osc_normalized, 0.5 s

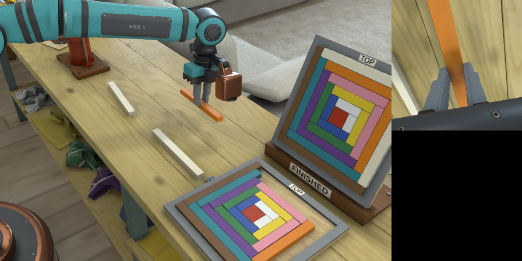R 815 -164 81, -10 0 -100, 99 11 -10, 20. Base. Camera 329 -1047 719, 37 71 -60, 88 -47 -1

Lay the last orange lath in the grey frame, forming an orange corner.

[0.041, -0.746, 0.000, -0.008, 0.053, 0.011, 1.00, 0.000, 0.000, 0.000]
